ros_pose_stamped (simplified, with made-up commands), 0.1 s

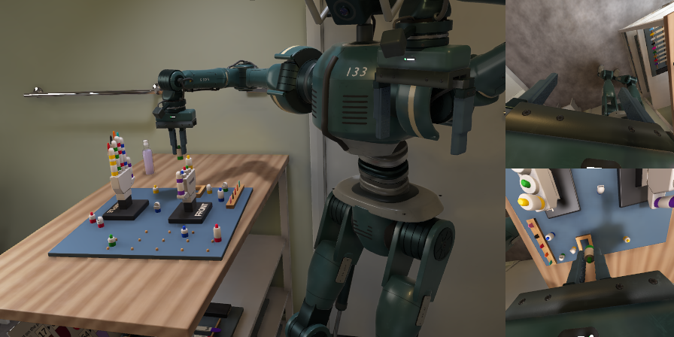R 299 -482 169, 1 0 -100, 71 -71 1, 16. L 352 386 373, 0 0 -100, 0 -100 0, 110. Base. Camera 891 771 552, -53 -78 -32, -81 58 -7
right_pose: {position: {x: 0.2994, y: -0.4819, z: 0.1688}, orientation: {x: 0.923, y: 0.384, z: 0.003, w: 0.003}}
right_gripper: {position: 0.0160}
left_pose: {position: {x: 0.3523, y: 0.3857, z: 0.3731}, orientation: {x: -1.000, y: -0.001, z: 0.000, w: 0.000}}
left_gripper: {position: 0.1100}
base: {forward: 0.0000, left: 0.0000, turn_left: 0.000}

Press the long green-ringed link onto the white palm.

right_pose: {position: {x: 0.3127, y: -0.4419, z: 0.1992}, orientation: {x: 0.924, y: 0.384, z: 0.002, w: 0.001}}
right_gripper: {position: 0.0002}
left_pose: {position: {x: 0.3523, y: 0.3858, z: 0.3729}, orientation: {x: -1.000, y: -0.001, z: 0.000, w: 0.000}}
base: {forward: -0.0002, left: 0.0000, turn_left: 0.000}
